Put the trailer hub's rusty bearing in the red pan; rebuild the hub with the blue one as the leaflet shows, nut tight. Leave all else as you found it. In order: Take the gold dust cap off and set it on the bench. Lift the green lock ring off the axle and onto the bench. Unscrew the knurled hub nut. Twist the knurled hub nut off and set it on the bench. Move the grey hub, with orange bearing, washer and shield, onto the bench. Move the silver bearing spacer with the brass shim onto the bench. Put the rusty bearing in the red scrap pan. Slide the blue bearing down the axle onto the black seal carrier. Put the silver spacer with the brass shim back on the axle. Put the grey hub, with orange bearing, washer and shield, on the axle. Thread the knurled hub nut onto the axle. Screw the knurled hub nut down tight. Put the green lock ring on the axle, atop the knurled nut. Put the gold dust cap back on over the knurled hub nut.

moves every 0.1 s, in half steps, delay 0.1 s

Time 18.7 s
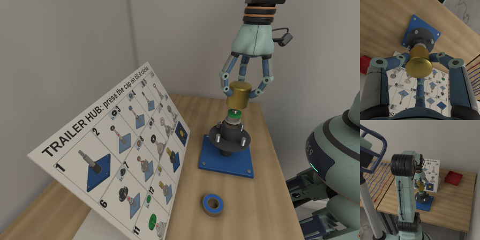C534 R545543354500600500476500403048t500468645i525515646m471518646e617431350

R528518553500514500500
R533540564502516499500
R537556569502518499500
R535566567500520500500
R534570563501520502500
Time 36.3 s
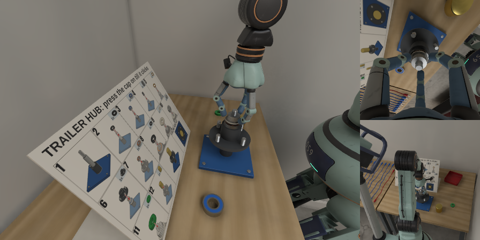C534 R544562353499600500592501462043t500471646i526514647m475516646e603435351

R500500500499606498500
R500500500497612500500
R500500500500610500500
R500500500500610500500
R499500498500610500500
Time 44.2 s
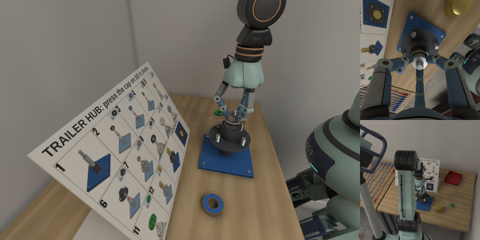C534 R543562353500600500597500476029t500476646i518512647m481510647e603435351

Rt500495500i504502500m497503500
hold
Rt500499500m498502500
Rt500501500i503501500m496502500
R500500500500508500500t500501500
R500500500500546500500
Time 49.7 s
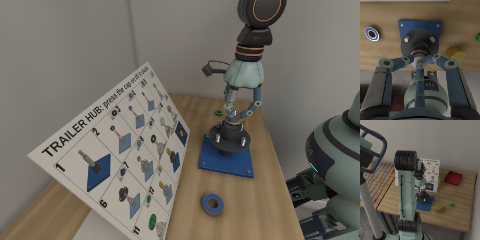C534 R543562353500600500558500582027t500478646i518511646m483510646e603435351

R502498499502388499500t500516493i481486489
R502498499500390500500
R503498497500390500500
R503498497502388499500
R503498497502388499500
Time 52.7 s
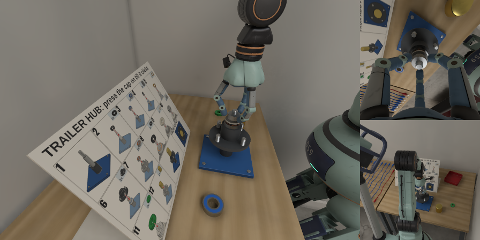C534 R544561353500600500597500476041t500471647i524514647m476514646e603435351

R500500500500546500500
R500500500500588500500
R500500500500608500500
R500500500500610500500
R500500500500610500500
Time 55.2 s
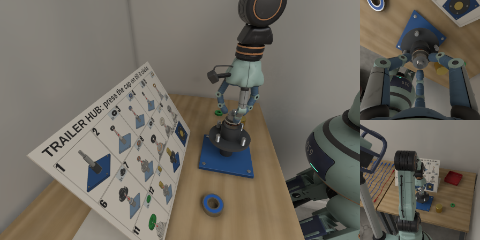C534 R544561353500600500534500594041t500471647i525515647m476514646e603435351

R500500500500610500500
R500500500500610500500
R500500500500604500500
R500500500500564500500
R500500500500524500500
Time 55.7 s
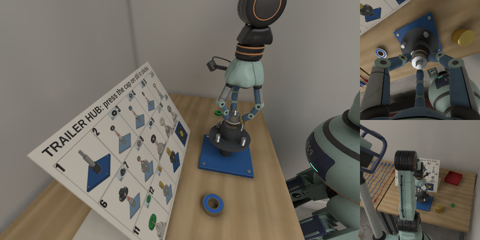C534 R544561353500600500597500525041t500471647i525515647m475514646e603435351

hold
Rt500506500i496497500m503498501
hold
Rt500506500i496497500m504498500
Rt500501500i496498500m505497500
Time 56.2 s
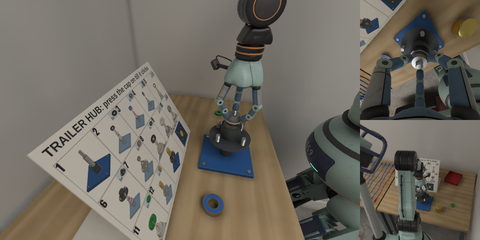C534 R544561353500600500598500520034t500476647i522512647m478513647e603435351

Ri496498500m505497499
Ri496498500m505497500
Rt500502499i499500499m501499499
Rt500509497i492496496m508495496
R500500500t500515494i485492492m516491491
Rt500518492i480488489m521488488
Rt500515493i483490491m518490490
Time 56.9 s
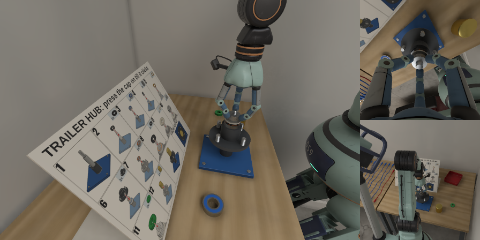C534 R544561353500600500598500520027t500478647i518510646m482510646e603435351

Rt500512495i487492493m514492493
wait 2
R500498500500454500500
R500498500500408500500
R500498500500390500500t500513495i486491493m515491493
R500498500500388500500t500514494i484490491m517490491
R502498499500388500500t500516493i482488490m519489489
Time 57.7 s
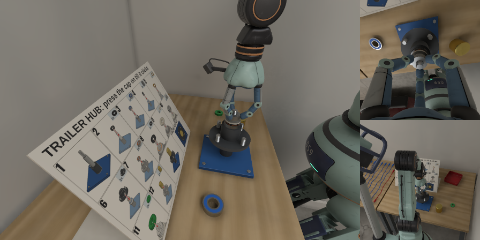C534 R543561353500600500565500576027t500478647i518511646m482510646e603435351

R502498499500390500500i481488489m520489488
R502498499500390500500i481487489
R502498499500390500500m520488489
R502498499500390500500
R502498499502390499500
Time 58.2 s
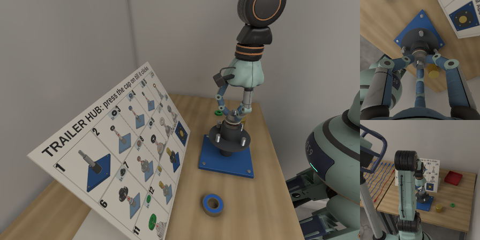C534 R543561353500600500478500598026t500478646i518511646m482511646e603435351

R503498497502388499500
R503498497500388500500
R503498497500390500500
R503498497502390499500
R504498499502388499500
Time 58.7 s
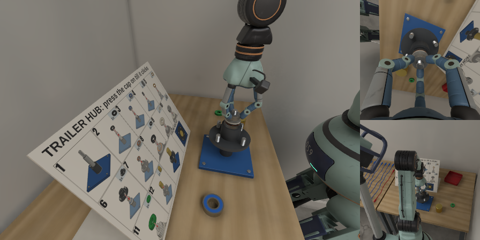C534 R543561353500600500402500520026t500479646i518512646m482511647e603435351

R504498499500388500500
R504498499500388500500
R504498499502390499500
R504498499502390499500
R504498499502388499500
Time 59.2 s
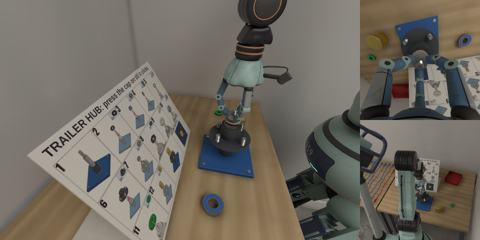C534 R543561353499600500433500426026t500479646i517512646m481511647e604435351

R504498499502388499500
R503498500502390499500i483485489m522489488
R504498502502390499500
R504498502502388499500
R503498500502388499500
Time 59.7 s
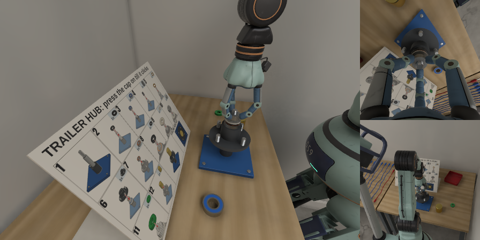C534 R543561353500600500520500402026t500478646i517511646m481511647e604435351

R503498500500390500500
R503498500500390500500
R501498502502398499500t500512495i487490493m517492492
R501498502502434499500t500504499i495497498m506497498
Rt500499500i501501500m499501500
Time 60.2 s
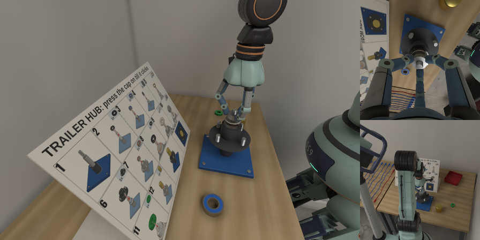C534 R543561353500600500596500471027t500478647i517511646m482510647e604435351

R501500502t500497500i502502500m497502500
Rt500496500i504502500m496503500
Rt500495499i506503500m495504499
Ri505502500
Rt500499500m498501500
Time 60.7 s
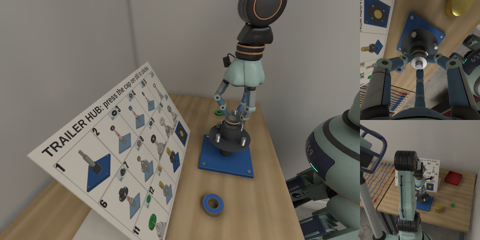C534 R544561353500600500597500476037t500473647i521513646m477513647e604435351

R500500500500508500500
R500500500500546500500
R500500500498586501500
R500500500498606501500
R500500500500610500500
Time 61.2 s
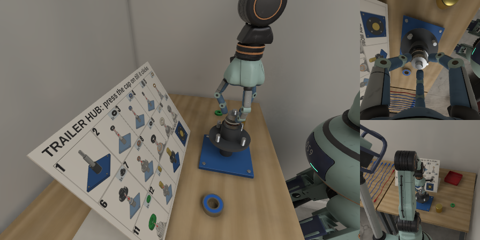C534 R544561353500600500583500445041t500472647i524514646m475514647e604435351

R500500500500610500500
R499500498500610500500
R500500500500610500500
R500500500498610501500
R500500500498610501500
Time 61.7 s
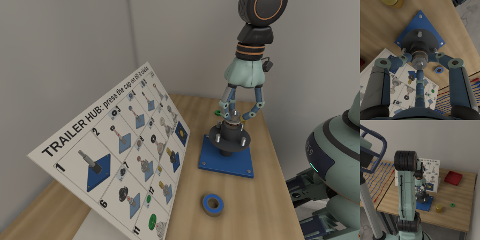C534 R544561353500600501495501400041t500472647i524514646m475514647e604435351

R500500500500610500500
R500500500499610498500
R500500500498610501500
R500500500498608501500
R500500500498610501500
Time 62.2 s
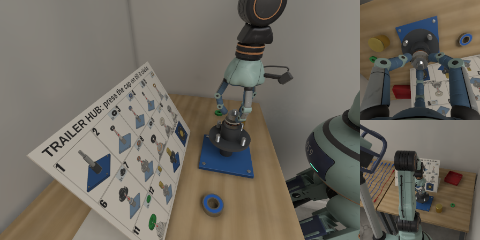C534 R544561353500600500412500453041t500472647i524514646m475514647e604435351

R500500500500610500500
R500500500500610500500
R500500500498610501500
R500500500498610501500
R500500500498610501500
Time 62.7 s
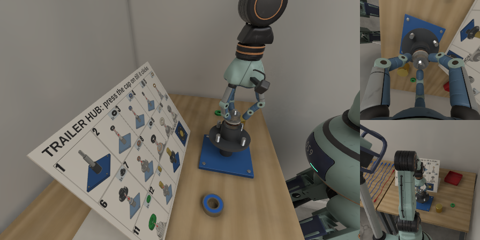C534 R544561353500600500420499561041t500472647i524514646m475514647e604435351

R500500500500610500500
R500500500499610498500
R500500500498610501500
R500500500498610501500
R500500500500610500500
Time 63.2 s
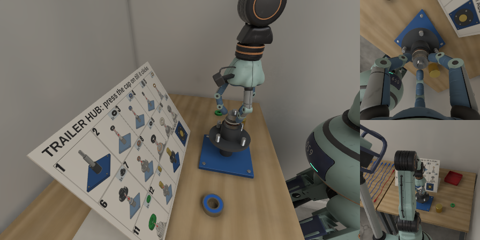C534 R544561353500600500511500599041t500472647i524514646m475514647e604435351

R500500500500610500500
R500500500500602500500
R500500500500564500500
hold
hold
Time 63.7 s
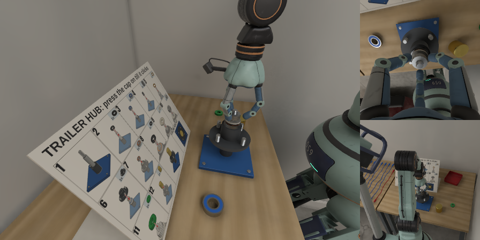C534 R544561353500600500579500561041t500472647i524514646m475514647e604435351

R500500500500500500500t500506500i496498500m505498500
hold
Rt500506500i496498500m505497500
Ri496498500m504497500
Rt500501499i496498500m504497500
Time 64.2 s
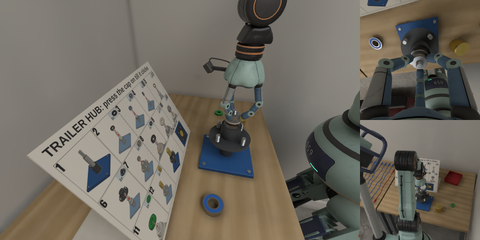C534 R543561353500600500580500561032t500476647i521513646m479512647e604435351

Ri499499500m505497500
Rt500506498i496497498m505497498
Rt500513495i488493494m512493493
R500500500t500517493i483490491m517490490
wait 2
Rt500516493i484489491m516489490
Rm517489490
hold
Rt500517493i483489491
R500498500500492500500t500517492i482488490m518488489
R500498500500454500500t500518492
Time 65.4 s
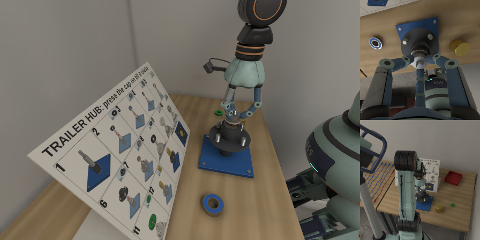C534 R544561353500600500579500561026t500478647i518511646m483510646e604435351

R500498500500412500500
R500498500500394500500
R502498499500390500500
R502498499500390500500
R502498499502388499500
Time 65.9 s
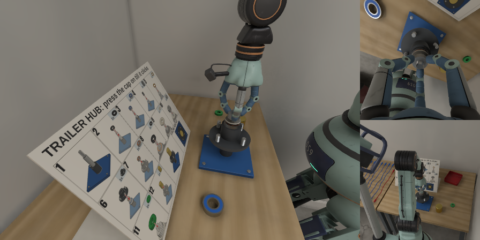C534 R543561353500600500507500600026t500479646i518512646m483511646e604435351

R502498499502388499500t500516493i482486489m518487489
R502498499500390500500
R502498499500392500500
R502498499502390499500
R503498497502388499500
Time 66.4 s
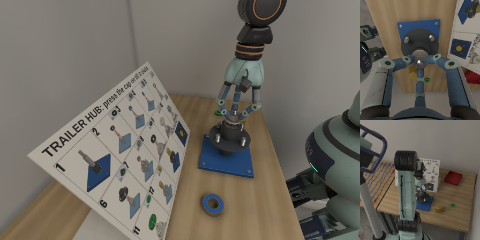C534 R543561353500600500418500557026t500479646i518512646m483511646e604435351

R503498497500388500500
R503498497500390500500
R503498497502390499500
R504498499502390499500i484484489m520487488
R504498499502390499500
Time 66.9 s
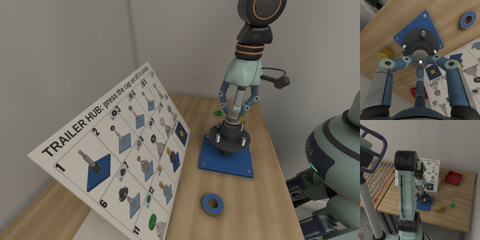C534 R543561353500600500409500457026t500479646i517513646m482511647e604435351

R504500499502390499500
R504498499500390500500
R504498499500390500500
R504500499502390499500
R504498499502390499500
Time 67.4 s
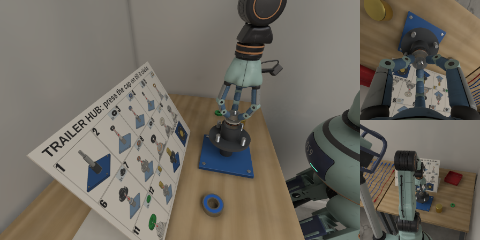C534 R543561353499600500490500400026t500479647i517512646m482510647e604435351

R504498502502390499500
R504500502502390499500
R503500500502390499500
R503500500500390500500
R501498502500398500500
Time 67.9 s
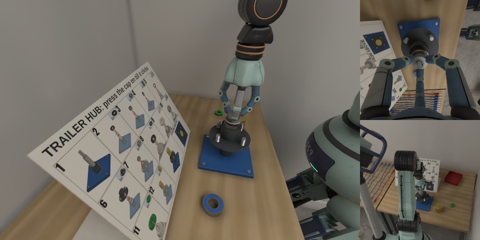C534 R543561353500600500574500433026t500478647i518511646m483510646e604435351

R501496502502436499500
R501492502500476500500
R501490502500496500500
R501492502i484487490m518488489
R501494502
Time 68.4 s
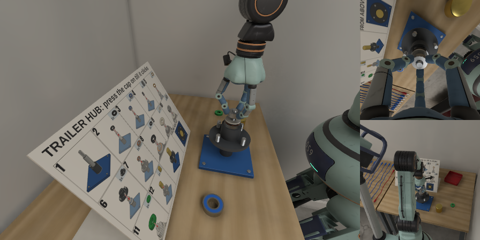C534 R544559353500600500597500476026t500478647i518510646m483510646e605434351

hold
hold
hold
R500494500
R500486500
R501478502
